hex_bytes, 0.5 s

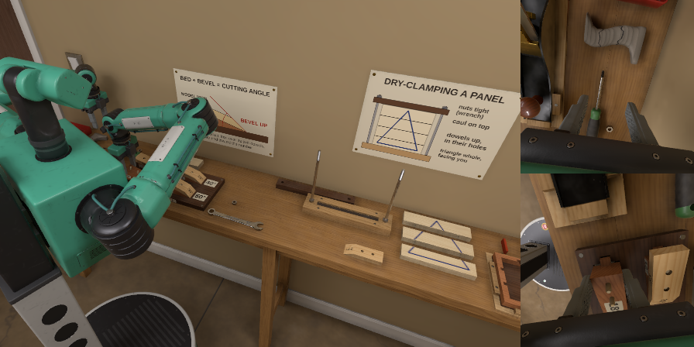R -497 818 1055, -1 100 0, 37 0 93, 43. L -669 746 1278, 1 100 1, 36 -1 93, 54. Base. Camera 885, 1 62 78, 100 -2 0

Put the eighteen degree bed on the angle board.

8027FF89A800800800B2B80080080080080080082C800800800
